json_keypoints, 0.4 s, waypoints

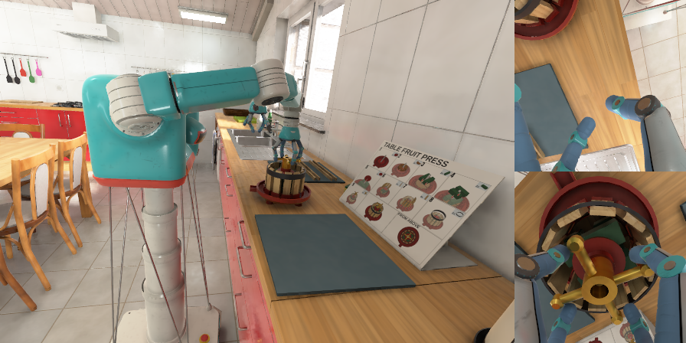R 480 46 171, 1 0 -100, 98 22 1, 80, tips 0 -47 123, 46 0 124, 0 46 124, -46 0 124. L 373 243 243, 0 0 -100, -85 -52 0, 20, tips 0 17 123, 96 0 109, 0 -16 123, -96 0 109. Base. Camera 243 -845 416, 13 94 -32, 99 -11 8
{"right": {"points": [479.0, 45.3, 291.0, 431.4, 35.1, 170.6, 528.9, 56.6, 171.5], "thumb": [0.0, -47.4, 123.4], "index": [45.9, 0.0, 123.8], "middle": [0.0, 45.8, 123.5], "ring": [-46.2, 0.0, 123.9]}, "left": {"points": [373.6, 242.5, 362.6, 356.3, 232.6, 242.6, 390.1, 253.3, 242.6], "thumb": [0.0, 16.6, 123.0], "index": [95.7, 0.0, 108.6], "middle": [0.0, -16.5, 122.6], "ring": [-95.7, 0.0, 108.6]}, "base": [0.0, 0.0, 0.000]}

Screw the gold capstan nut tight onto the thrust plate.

{"right": {"points": [479.5, 14.8, 337.7, 422.8, -2.1, 217.1, 538.1, 33.0, 218.2], "thumb": [0.0, -57.5, 123.0], "index": [57.9, 0.0, 122.6], "middle": [0.0, 57.2, 122.5], "ring": [-57.7, 0.0, 122.8]}, "left": {"points": [373.7, 242.4, 362.6, 356.3, 232.4, 242.6, 390.3, 253.3, 242.6], "thumb": [0.0, 16.8, 123.1], "index": [95.8, 0.0, 108.5], "middle": [0.0, -17.3, 122.9], "ring": [-95.8, 0.0, 108.5]}}
